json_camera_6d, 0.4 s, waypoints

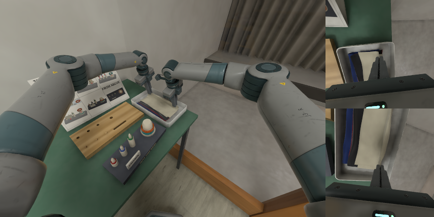R 75 -27 768, 14 58 80, 58 -71 41, 2. L -91 -116 859, 13 58 80, 58 -70 41, 2. Base. Head 7 43. Camera 566, 0 -73 -68
{"right": {"position": [0.075, -0.027, 0.768], "rotation": [-0.804, -0.406, 0.435, 0.578, -0.706, 0.410], "gripper": 0.002}, "left": {"position": [-0.091, -0.116, 0.859], "rotation": [-0.805, -0.409, 0.430, 0.579, -0.703, 0.414], "gripper": 0.002}, "base": [0.000, 0.000, 0.000], "head": [0.118, 0.749]}

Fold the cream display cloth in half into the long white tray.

{"right": {"position": [0.087, -0.025, 0.789], "rotation": [-0.817, -0.399, 0.417, 0.566, -0.695, 0.444], "gripper": 0.003}, "left": {"position": [-0.082, -0.112, 0.877], "rotation": [-0.815, -0.401, 0.419, 0.570, -0.688, 0.449], "gripper": 0.003}, "base": [0.000, 0.000, 0.000], "head": [0.117, 0.748]}
